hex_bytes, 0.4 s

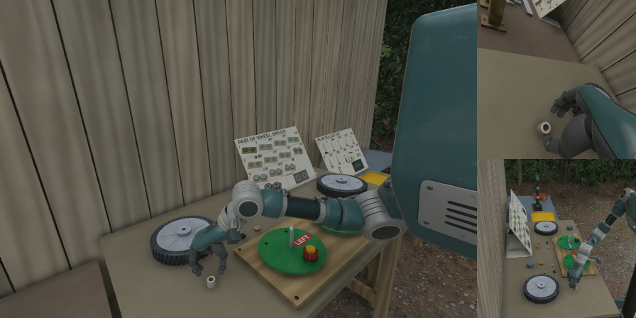R -99 450 481, 0 100 0, -99 0 13, 39, tips 15 20 124, 24 74 126, 6 74 125, -10 40 66, -21 39 59. Base. Camera 501, -2 31 95, 100 5 0

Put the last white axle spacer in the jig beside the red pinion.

7FD7F1957800800800B9D7FD84180180178B8017FD79E7FF800800800800800800800800800
